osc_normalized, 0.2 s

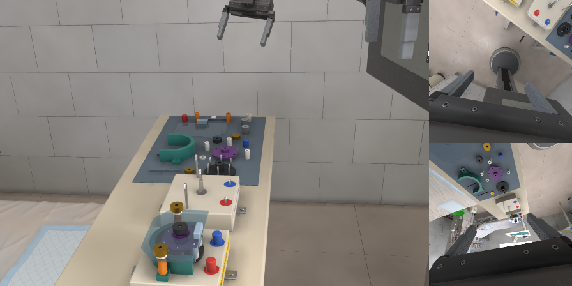R 390 -381 307, 41 54 -74, -85 52 -10, 110. L 256 142 403, 0 0 -100, 0 -100 0, 110. Base. Camera 684 932 623, -14 -90 -42, -98 18 -4

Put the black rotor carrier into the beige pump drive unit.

[0.005, 0.076, -0.004, -0.001, -0.056, 0.078, -1.00, 0.000, 0.000, 0.000, 0.000, 0.000, 0.000, -1.00, 0.000, 0.000, 0.000]
